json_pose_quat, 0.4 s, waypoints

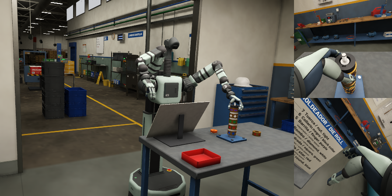R 385 -351 295, 0 0 -100, 100 0 0, 81, tips 13 -10 103, 18 89 104, 3 90 105, -11 90 102. L 602 223 221, 32 -56 -77, -87 -50 0, 55, tips 12 -1 105, 20 -69 106, 5 -70 106, -8 -34 55. Base. Camera 1774 -1180 546, -85 50 -16, 49 87 5
{"right": {"position": [0.385, -0.351, 0.295], "rotation": [0.001, -0.707, -0.707, 0.001], "gripper": 0.081, "thumb": [0.013, -0.010, 0.103], "index": [0.018, 0.089, 0.104], "middle": [0.003, 0.090, 0.105], "ring": [-0.011, 0.090, 0.102]}, "left": {"position": [0.602, 0.223, 0.221], "rotation": [0.170, 0.814, -0.470, 0.297], "gripper": 0.055, "thumb": [0.012, -0.001, 0.105], "index": [0.020, -0.069, 0.106], "middle": [0.005, -0.070, 0.106], "ring": [-0.008, -0.034, 0.055]}, "base": [0.000, 0.000, 0.000]}

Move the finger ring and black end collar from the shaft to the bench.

{"right": {"position": [0.385, -0.350, 0.295]}, "left": {"position": [0.602, 0.222, 0.220], "rotation": [0.171, 0.814, -0.470, 0.296], "gripper": 0.038, "thumb": [0.015, -0.038, 0.099], "index": [0.019, -0.056, 0.104], "middle": [0.005, -0.055, 0.101], "ring": [-0.008, -0.034, 0.052]}}
